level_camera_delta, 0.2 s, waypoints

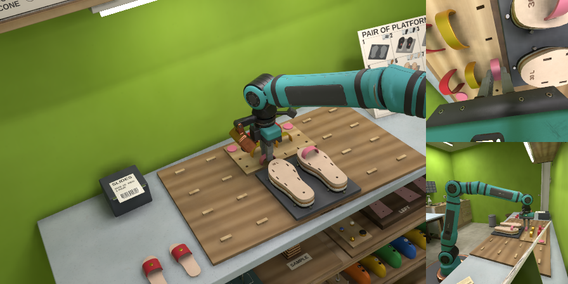R 52 876 1118, 0 100 1, 43 1 -90, 17. Camera 1746, -8 58 81, 99 13 0

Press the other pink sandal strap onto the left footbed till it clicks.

R499496501500500500483
